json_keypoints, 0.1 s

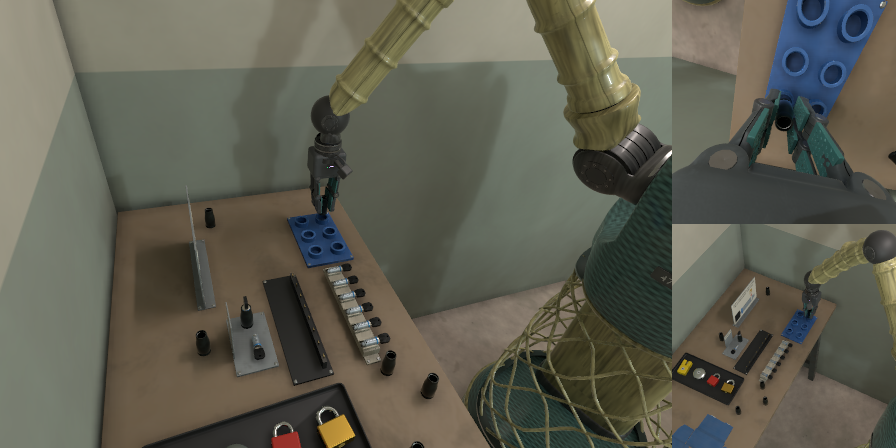R 532 -647 72, 0 0 -100, 96 -28 0, 21. Base. Camera 1059 39 676, -51 -60 -61, -80 59 9
{"arm": {"points": [531.3, -647.4, 192.3, 512.3, -641.4, 72.2, 551.3, -652.9, 72.3]}, "base": [0.0, 0.0, 0.000]}

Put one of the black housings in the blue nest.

{"arm": {"points": [530.7, -647.1, 191.3, 521.3, -644.0, 71.2, 541.1, -649.8, 71.3]}, "base": [0.1, 0.0, 0.000]}
